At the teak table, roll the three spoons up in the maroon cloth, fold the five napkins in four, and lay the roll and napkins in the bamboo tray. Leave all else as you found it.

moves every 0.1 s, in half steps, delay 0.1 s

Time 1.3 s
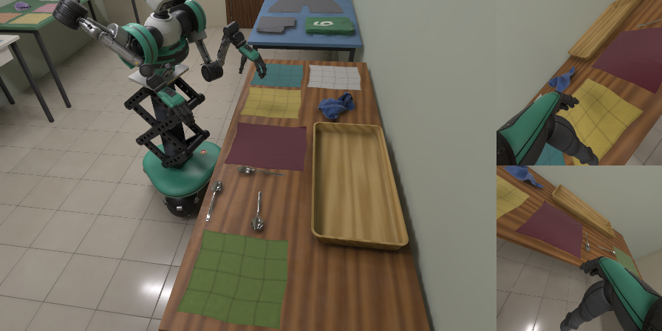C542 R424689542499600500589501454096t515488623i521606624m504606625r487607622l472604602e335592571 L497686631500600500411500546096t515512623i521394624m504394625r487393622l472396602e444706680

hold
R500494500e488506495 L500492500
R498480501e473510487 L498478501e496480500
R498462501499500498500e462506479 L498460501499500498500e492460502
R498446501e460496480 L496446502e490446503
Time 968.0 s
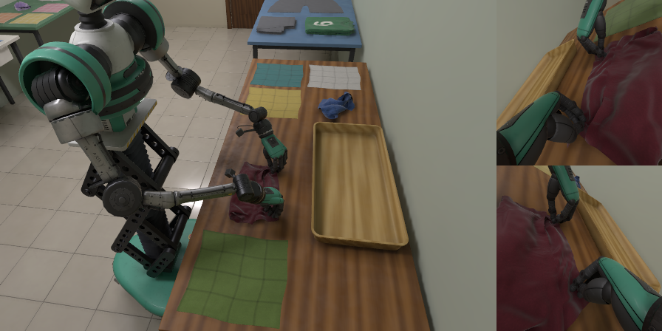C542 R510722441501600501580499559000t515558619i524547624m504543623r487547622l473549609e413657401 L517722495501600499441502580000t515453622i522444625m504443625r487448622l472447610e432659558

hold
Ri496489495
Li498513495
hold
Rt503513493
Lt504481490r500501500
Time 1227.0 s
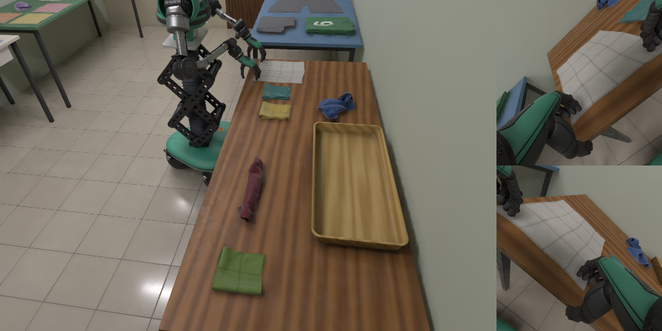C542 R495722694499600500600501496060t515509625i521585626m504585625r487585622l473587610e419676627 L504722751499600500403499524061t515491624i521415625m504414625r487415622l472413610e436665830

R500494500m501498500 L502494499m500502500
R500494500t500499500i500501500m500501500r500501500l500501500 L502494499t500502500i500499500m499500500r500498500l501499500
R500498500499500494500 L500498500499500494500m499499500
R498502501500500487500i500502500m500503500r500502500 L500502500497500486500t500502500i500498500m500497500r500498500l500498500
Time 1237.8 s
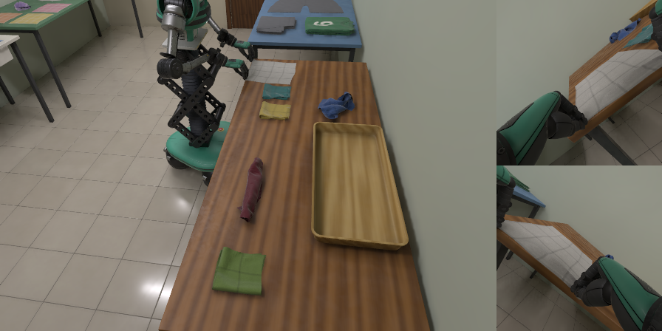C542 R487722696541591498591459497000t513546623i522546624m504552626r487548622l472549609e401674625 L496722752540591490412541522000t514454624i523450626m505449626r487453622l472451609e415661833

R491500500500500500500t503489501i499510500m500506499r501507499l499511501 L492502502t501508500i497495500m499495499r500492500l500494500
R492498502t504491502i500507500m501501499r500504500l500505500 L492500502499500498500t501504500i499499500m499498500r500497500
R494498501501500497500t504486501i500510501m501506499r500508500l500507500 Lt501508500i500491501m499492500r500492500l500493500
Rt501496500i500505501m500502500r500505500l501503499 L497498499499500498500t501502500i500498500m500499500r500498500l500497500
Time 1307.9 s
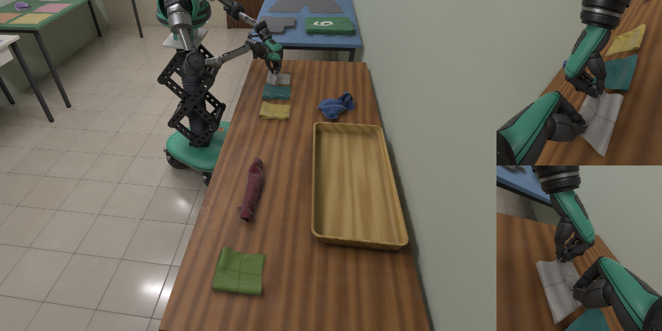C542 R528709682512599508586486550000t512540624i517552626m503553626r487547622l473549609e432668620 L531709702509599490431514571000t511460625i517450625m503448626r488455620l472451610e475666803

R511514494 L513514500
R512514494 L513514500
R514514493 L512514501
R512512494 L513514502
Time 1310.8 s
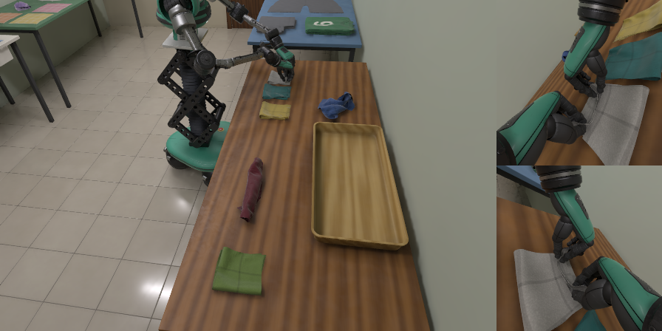C542 R544719679511599506586488549002t515538624i520556626m504556625r487556622l472559610e443669628 L547720700508599492431511572000t514461624i520447626m504445625r488448621l472443610e481665792

R508498498t500492500i500508500m500507500r500507500l500507500 L509500500t501507500i501488497m500493500r500493500l500494500
R510498497t500497500i500503501m500502500r500503500l500504500 L508500498t500502501i500498499m500498501r500497500l501497500
R513498495t500493500i500507501m500507500r500508500l500508500 L511498499t499507500i500496499m500493500r500492500l500493500
R515496494t500498500i500502500m500502500r500503500l500503500 L516498501t499504500i500499501m500496500r500495500
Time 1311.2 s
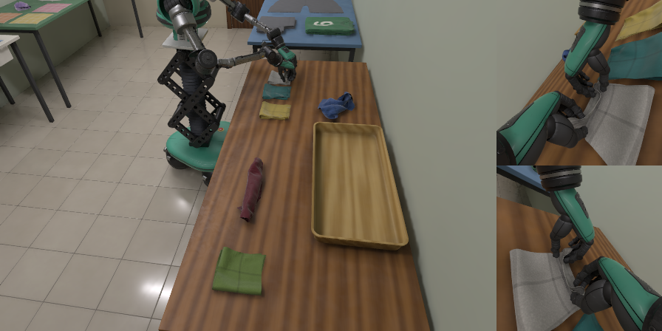C542 R546720678509599506586489549014t515532624i521562625m504561625r487561622l472563610e445669628 L549719700507599492431510572012t516466624i521437624m504441625r488441622l472439610e482663791

R517496493t500495500i500504500m500505500r500505500l500505500 L520496503t499507500i500495501m500493500r500493500l500493500
R519494493t500498500i500501500m500502500r500502500l500502500 L520496503t500502500i500499500m500498500r500498500l500498500
R518494491t500497500i500503500m500503500r500503500l500503500 L520494503t500504500i500497500m500496500r500497500l500496500
R515492490t500498500m500502500 L517492502t500502500m500498500l500498500
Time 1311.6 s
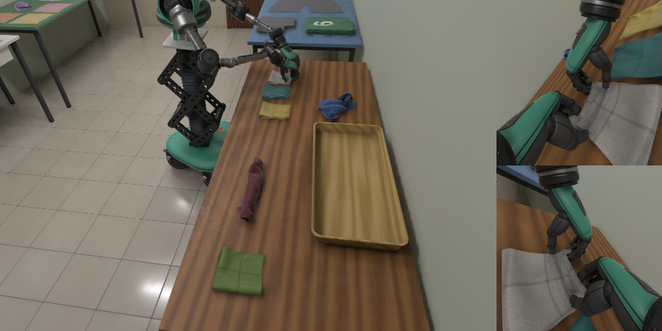C542 R549719677509599506586489549022t515528624i521565625m504566625r487566622l472568610e447668629 L553719701507599493431510572022t515472624i521434626m504434625r488434622l472432610e484662790

R511492492t500498500i500502500m500502500r500502500l500502500 L514492506t500503500i500497500m500497500r500497500l500497500
R509488491t500497500i500502500m500502500r500502500l500502500 L510490506t500502500i500498500
R502486490t500498500i500502500 L506486511499498498500t500502500i500498500m500498500r500498500l500498500
R498478488499502498500t500498500i500502500m500502500r500502500l500502500 L502478512499496498500t500502500i500498500m500498500r500498500l500498500
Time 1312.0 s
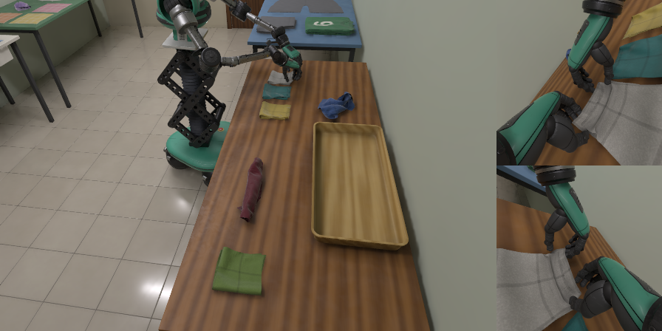C542 R552717675509599506586489549027t515526624i521568625m504568625r487569622l472571610e449667630 L556718702507599493431510572027t515474624i521432625m504432625r487431622l472430610e485661790

R494470488501504497500 L498468514499496498500
R493464486501506497500t500498500i500502500m500502500r500502500l500502500 L497460515497494499500t500502500i500498500m500498500r500498500l500498500
R493460486501508497500 L497458515496494497500
R494462489501506497500t500498500i500502500m500502500r500502500l500502500 L496462513499494498500t500502500i500498500m500498500r500498500l500498500
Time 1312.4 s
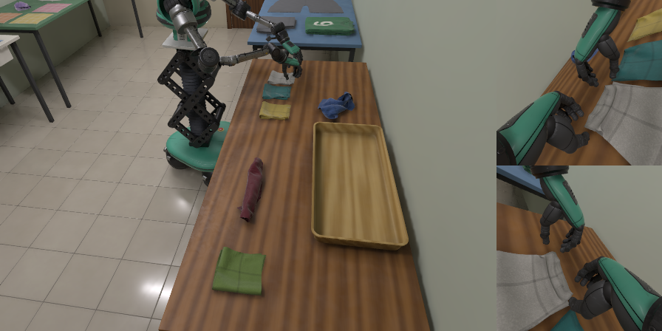C542 R551712673511599506587488547031t515524624i521570625m504570625r487571622l472572610e448666627 L556712704508599491429512569031t515476624i521430625m504430625r487429622l472428610e484660793

R495470491502504499500 L498468510499494498500m500499500
R496480493502504499500 L499478507
R498488496e497492490 L499490503
hold
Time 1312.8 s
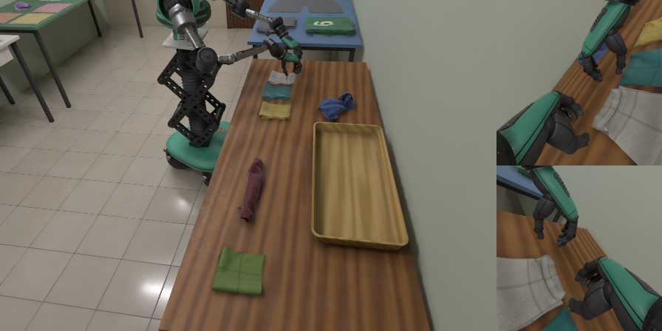C542 R550706671513599506589486544034t515522624i521572625m504572625r487573622l472574610e446665624 L555705707510599491427514566035t514477624i521428625m504428625r487427622l472426610e484660797

R500498500
hold
hold
R497500504500502500500t500496500i500503500m500503500r500503500l500504500 L497496508499498498500t501502500i500499500m500499500r500499500l500499500
R492502506500504500500t500497500r500502500l500503500 L498494517499496498500t501503500i500498500m500497500r500498500l500497500
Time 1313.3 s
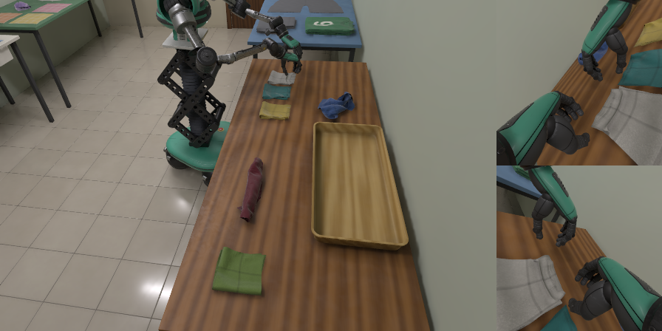C542 R550705671513599506589486543034t515522624i521572625m504572625r487573622l472574610e446664623 L555705707510599491427514567035t514478624i521428625m504428625r487427622l472426610e484659797

R483504516499508503500t500493500i500506500m500506500r500506499l500506500 L495490530499494498500
R477506521500512504500t500498500i500502500m500502500r500502499l500502500 L494486541499490498500t500503500i500498500r500498500
R469510527498516505500t500493500i500506500m500506500r500507500l500506500 L491484552497488499500i500498500m500498500r500498500l500498500
R466510529498518505500t500498500i500502500m500502500r500502500l501502500 L489484557496486497500t500503500i500497500m500498500r500497500l500498500
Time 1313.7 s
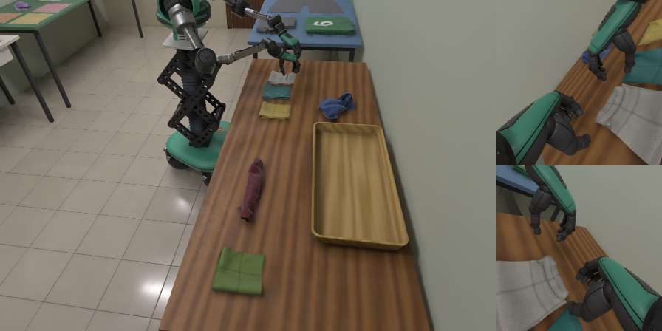C542 R547706673512599505591487539045t515517624i521577625m504577625r487577621l472580610e444666624 L555703712512599491424515563040t515480624i521426625m504425625r487425622l472423610e482660802

R461512534498520505500t500493500i500507500m500507500r500507500l501507499 L489480562498486496500e477488555
R460514536498520505500t500498500i500502500m500501500r500501500l500501499 L488480563498486496500t500502500i500498500m500498500r500498500l500498500
R459516537499522507500t500493500i500507500m500506500r500506500l500506500 L489480562498486496500t500502500i500498500m500498500r500498500
R459516537499522507500t500498500i500501500m500501500r500501500l500501500 L489484557499486498500t500502500i500498500m500498500r500498500l500497500
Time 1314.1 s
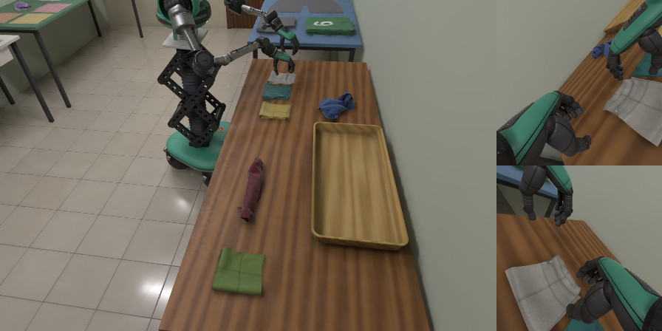C542 R540708679509600503596491526055t515512624i521582626m504582625r487583621l473585609e441670627 L552699724515598490419518555045t515483624i521423625m504423625r487423622l472421610e477658812

R461516534498520505500t500493500i500507500m500507500r500507500l500505499 L492484549499486498500t500502500m500498500r500498500
R463516533498518505500t500498500i500501500m500502500r500502500l501500500 L492486540499488498500t500502500i500498500m500498500r500498500l500498500
R467516528498516505500t500493500i500507500m500507500r500507500l500507498 L492490531498490496500t500502500
R472516524498514505500t501498500i500502500m500502500r501502500l499505499 L492492527498490496500t500502500i500498500m500498500r500498500l501498500
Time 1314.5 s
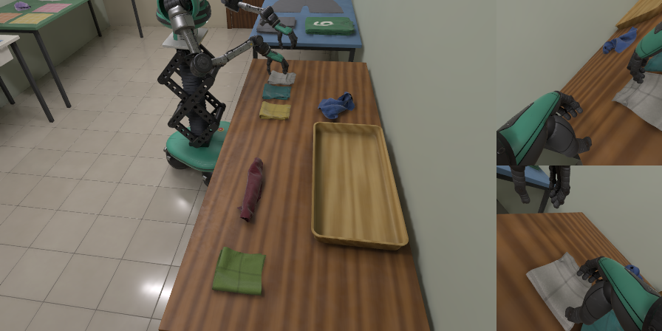C542 R532712686505600501599495512065t514507624i521587626m504587626r487588622l473586610e438675632 L551696734518598490414520547049t515485624i521421625m504421625r487420622l472418610e472656820

R482516516497510504500t501493500i500507500m500507500r501507500l499508497 L491492523499490498500m500499500
R488514511499508503500t500490500i500509500m500510500r500509500l499509496 L493492522499490498500t500502500i500498500m500499500
R494514505t500491500r500509500 L494492519499490498500r500499500
R496514502 L492494520499490498500m500498500r500499500l500499500
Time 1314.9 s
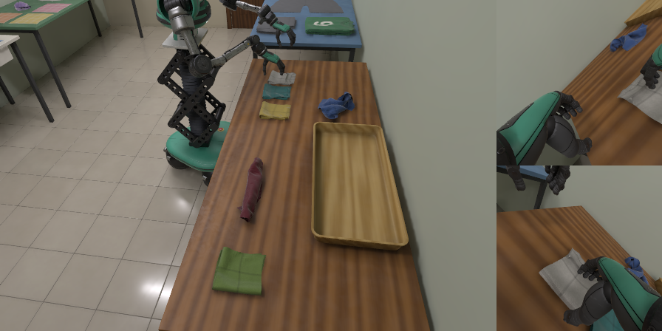C542 R527715690502600500600498504079t515500624i521594626m504594626r488595622l472595607e436677635 L549695739521597490411523541053t515487624i521419625m504419625r487419622l473416610e468656824

R500516500 L494492519499492498500
R500516500 L493494517499492498500t500501500i500499500r500498500l500499500
R500518500 L495494516501492497500
R500516500 L493494513499492498500t500502500i500498500m500499500l500499500
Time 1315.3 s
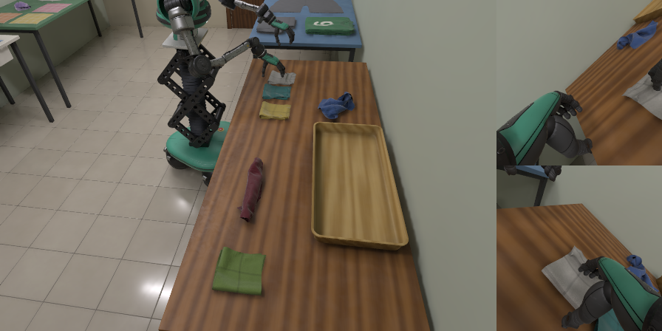C542 R527718690502600500600498503090t515494624i521599626m504599626r488600622l472600605e435678636 L548693743522597491409524535055t515488624i521418625m504418625r487418622l473415610e466655826

R500514500 L494496510499494498500
R500512500 L496498509t500502500m500498500r500499500l500498500
R498510501 L498498505500498500500
R498506501 L500498504500498500500
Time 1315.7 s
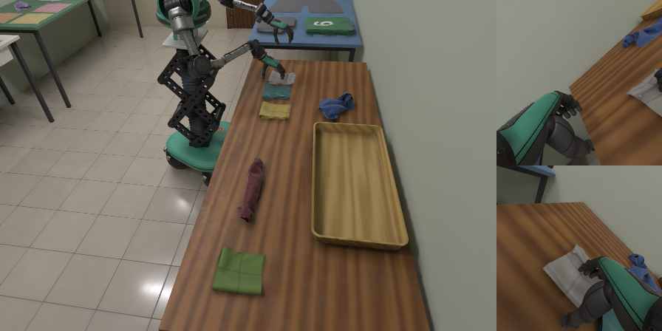C542 R527721690502600500600498503090t515494624i521599626m504600626r488600622l472600605e435678637 L547693745524597491408526531058t515490624i522417625m504417625r487416622l473414610e464655828

R500502500 L499498503
hold
Rm501499500
hold
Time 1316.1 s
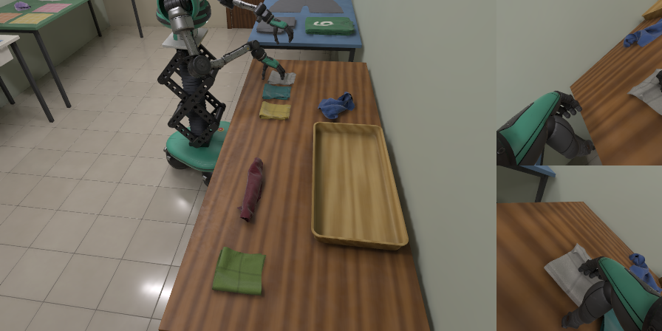C542 R527722690502600500600498503090t515494624i521599626m504599625r488600622l472600605e434678637 L547692746524597492408526530060t515490624i522416625m504416625r487416622l473413610e464654828

hold
R500500500499500503500
R502498499498500505500
R503498501499500507500
R504500500501500506500
R511500499
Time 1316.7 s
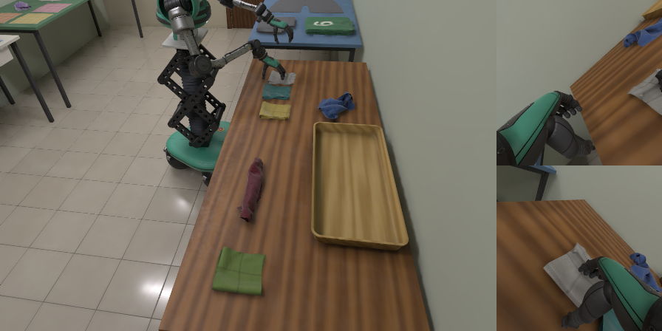C542 R527722690499600500600501503090t515494624i521599626m504599625r488600622l472600605e436678637 L547692746524597492408526530060t515490624i522416625m504416625r487416622l473413610e464654828

R517500498
R521502498m500501500
R521502498
R521500496
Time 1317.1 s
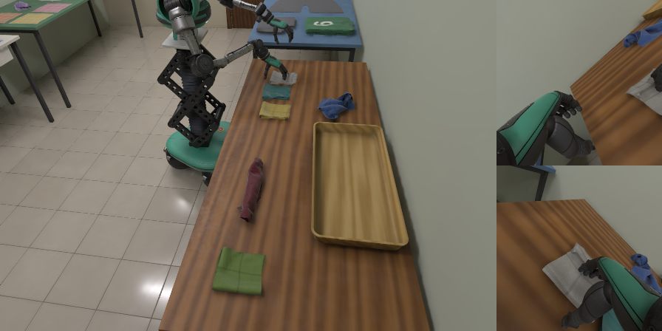C542 R531722690499600500600501503089t515494624i521599626m504598625r488600622l472600605e438678638 L547692746524597492408526530060t515490624i522416625m504416625r487416622l473413610e464654828

R522500495m499502500
R523502497m499502500
R523502497m499502500
R521500498m500502500
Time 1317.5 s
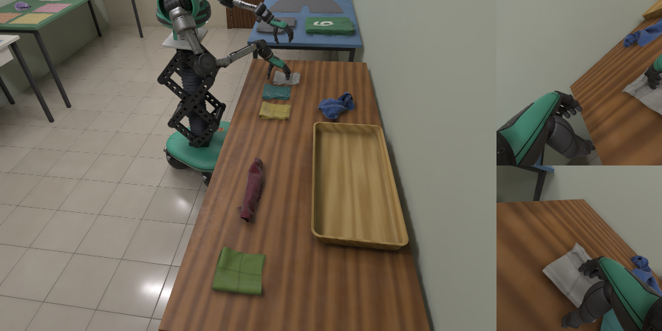C542 R535722689498600500600502503089t515494624i521599626m504598625r488600622l472600605e441677640 L547692746524597492408526530060t515490624i522416625m504416625r487416622l473413610e464654828

R521500496m500502500
hold
R506500499
Rm500502501
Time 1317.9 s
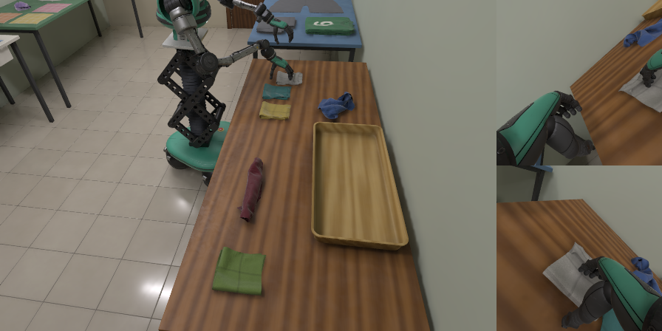C542 R538722689498600500600502503090t515494624i521599626m504600625r488600622l472600605e444677641 L547692746524597492408526530060t515490624i522416625m504416625r487416622l473413610e464654828

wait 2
R500502500
R504502500m501500500
R512502498
R521502498499500503500
R523502497m499500500
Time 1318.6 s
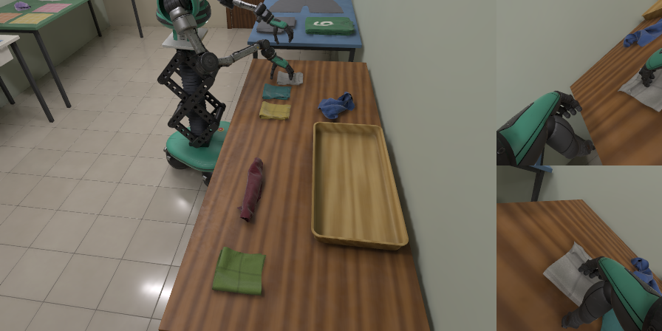C542 R539722689499600500600501503090t515494624i521599626m504600626r488600622l472600605e444676641 L547692746524597492408526530060t515490624i522416625m504416625r487416622l473413610e464654828

R523502497501502502500m499500500
R523502497500502500500
R523502497500502500500
R523502497
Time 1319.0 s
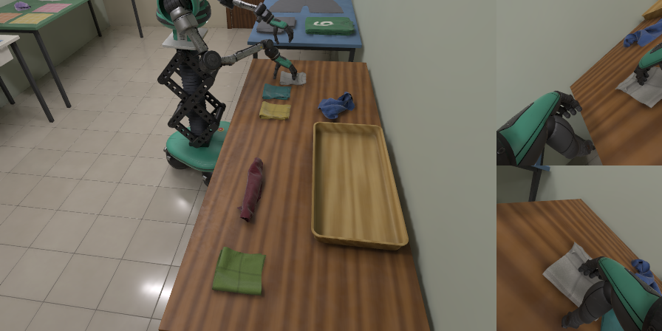C542 R544722688498600500600502502089t515494624i521599626m504599625r488600622l472600605e448675643 L547692746524597492408526530060t515490624i522416625m504416625r487416622l473413610e464654828

R523502497500502500500
R523502497
R523500497500502500500e521488505
R523500497501502502500
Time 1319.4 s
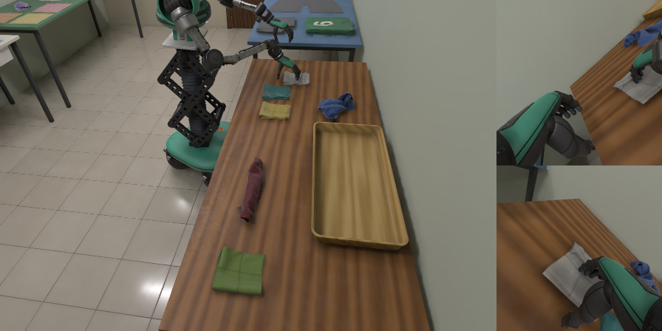C542 R549722688499600500600501501089t515494624i521599626m504599625r488600622l472600605e451674645 L547692746524597492408526530060t515490624i522416625m504416625r487416622l473413610e464654828

R523500497
R523502497500502500500
R523502497
R523502497500502500500m500502500
